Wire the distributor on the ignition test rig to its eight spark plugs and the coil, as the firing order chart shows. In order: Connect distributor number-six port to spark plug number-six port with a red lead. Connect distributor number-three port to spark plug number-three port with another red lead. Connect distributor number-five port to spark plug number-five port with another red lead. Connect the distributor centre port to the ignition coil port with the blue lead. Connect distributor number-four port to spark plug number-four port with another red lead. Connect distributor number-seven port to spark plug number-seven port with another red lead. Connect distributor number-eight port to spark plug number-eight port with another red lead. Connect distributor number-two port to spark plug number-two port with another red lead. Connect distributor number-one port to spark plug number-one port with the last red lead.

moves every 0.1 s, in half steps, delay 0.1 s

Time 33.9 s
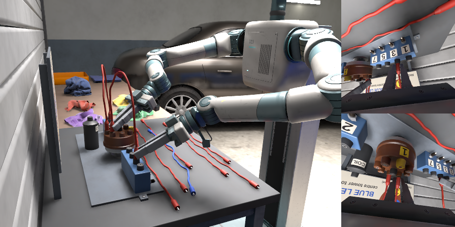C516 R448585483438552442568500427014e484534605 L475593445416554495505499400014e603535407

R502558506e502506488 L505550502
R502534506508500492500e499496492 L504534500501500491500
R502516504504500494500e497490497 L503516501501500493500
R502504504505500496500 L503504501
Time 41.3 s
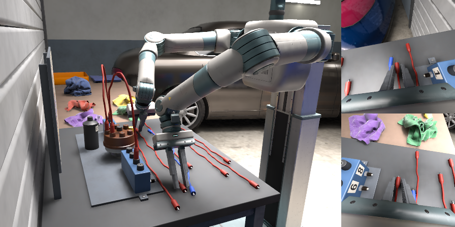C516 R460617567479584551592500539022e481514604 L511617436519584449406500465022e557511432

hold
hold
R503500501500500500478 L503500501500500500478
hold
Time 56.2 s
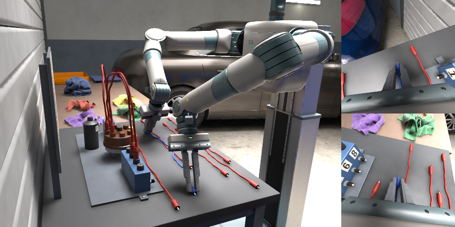C516 R473617562475584548589500546014e482510597 L520617431509584447401500483014e568513422

R501468502498502501500 L501464502501498502500
R501448502486508504500 L499442503506492510500
R503438503477518507500 L498430505515482520500
R503432503466524512500e496448573 L498424510522476528500
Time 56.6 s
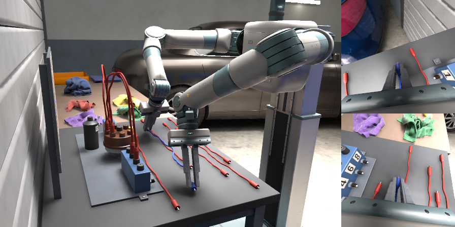C516 R473612561475585546590502544014e482507599 L520612431508585448402498481014e569511420

R500428500462528512500 L493424514526474531500
R495428498460530512500 L490428517528474532500
R490430498460530512500 L487432521526472532500
R488430498460530512500 L484436524526472532500e555478471
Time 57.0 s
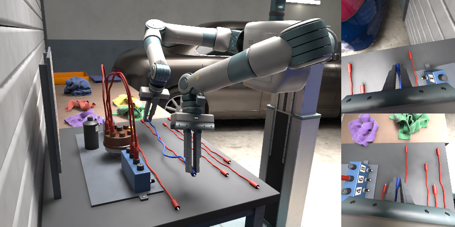C516 R473601561475592531595516528014e481498612 L518600433499592461407485466014e580505414

R486430497460530512500 L482442529526472532500
R483430496460530512500 L479448533526472532500
R478432494460530512500 L478456535528472532500
R476434488460530512500 L476464540528472532500
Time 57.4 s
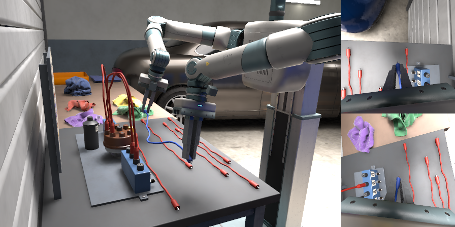C516 R470590561472595515596527507014e482493627 L515591438488596473418475449014e589502409

R473434483460530512500 L472468546527474534500
R473434472459530515500e513488553 L470474558527474534500
R473438461459530515500e510492535 L466474568527474534500
R473442446459530515500e505496517 L462472581527472534500
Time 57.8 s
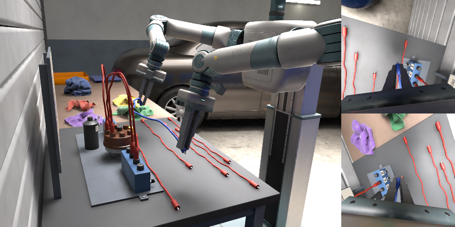C516 R466579557467594498593532484014e484491639 L510586445473595485432470433014e595503406

R471448436460530512500e500502500 L458472591526472532500
R469454424460530512500 L453472602526474532500
R467462421458530513500 L451470607528474532500
R464472418459528515500 L447468608529474533500e453526522
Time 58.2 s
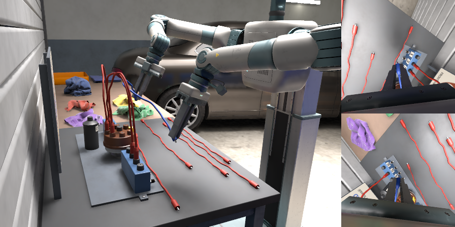C516 R461571547459590484586532461014e485490641 L503582459458590492449469420014e593506407

R462480418459528515500 L447464608529474533500
R460486424459528515500 L445464607527474534500
R458492429458530513500 L444466601527472534500
R451496440458530513500 L444470590527472534500
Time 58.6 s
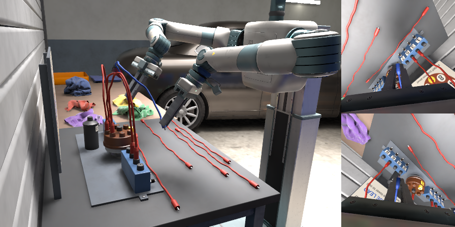C516 R455568533449581472576527441014e483495636 L494577476442582498467475409014e585510410

R446500449459530515500e492558480 L442472580527472534500e446554537
R442504459459530515500e493560483 L441476568527472534500e451556538
R441504462459530515500 L438480560527474534500
R438506465459530515500 L435488546527474534500
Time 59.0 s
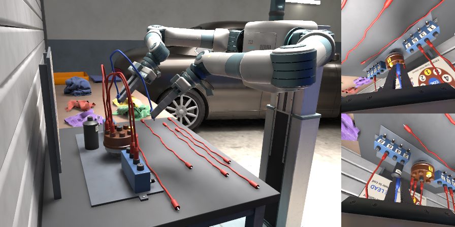C516 R446569525438570464563517424014e482503633 L484573489428570499486484402014e576519416

R436506466460528514500 L428492536526474532500
R426510463466524512500e498566468 L412502523522478528500
R418512458474518511500e497550462 L400512513515482522500
R414516455e496532450 L394522505510490513500
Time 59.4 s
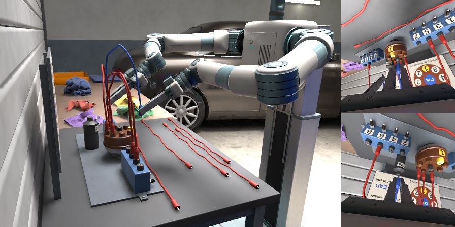C516 R435570519428558461550503413014e481514629 L471572494418557497502497400014e570530422

R417518456 L399528501
R436520466 L419526497
R456518477 L445522497e478510524
R478510488 L471514499e486504514
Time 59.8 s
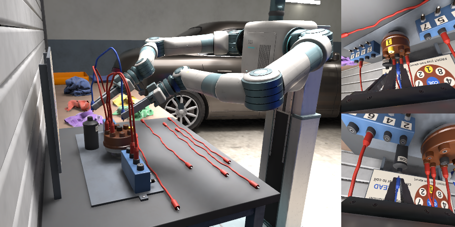C516 R422574512426554461547500412014e481519622 L455577494416554496505500400014e564535429

hold
L498500501
hold
hold
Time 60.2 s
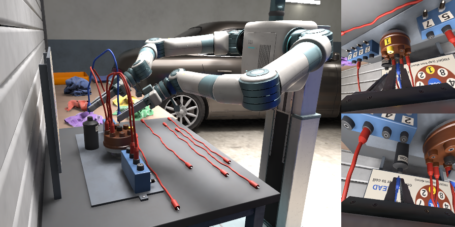C516 R420575511426554461547500412014e481520620 L453578494416554496505500400014e563536431

hold
hold
L502498499
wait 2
R504502500 L504502498
R504508500 L504508500
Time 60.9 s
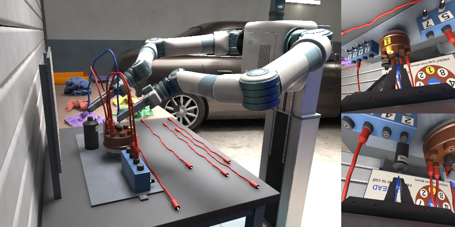C516 R420575511426554461547500412014e481520620 L453578494416554496505500400014e563536430

R504512500 L504512500
R504514500 L503516501
R502514499 L503516501
R502516499 L503518501
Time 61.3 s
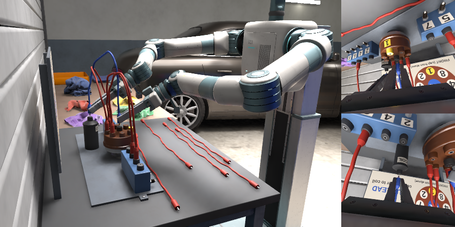C516 R420577511426554461547500412014e481521620 L453580494416554496505500400014e563537431

R503526501499500498500 L503526501
R504536500500500496500 L504536500498500496500
R505550502504500494500e501518487 L504552500500500494500e498516510
R505558502505500491500e501516482 L506564500499500487500
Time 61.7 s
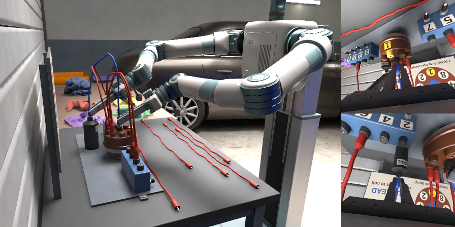C516 R420579511426554460547500412014e481524620 L453582494415552496505500400014e564540431

R508554503 L506562500
R506550504 L506558498
R505534502505500491500 L506534498502500488500
R503518503503500492500 L504516498501500491500
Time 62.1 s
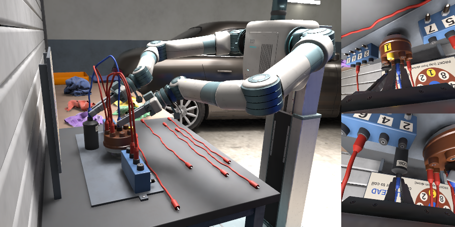C516 R420580511425552460547500412014e481525619 L453584494414551496505499400014e563540432

R503506501502500495500 L504504498501500493500
R503498501 L504496498
R503494501501500497500 L504494498
hold
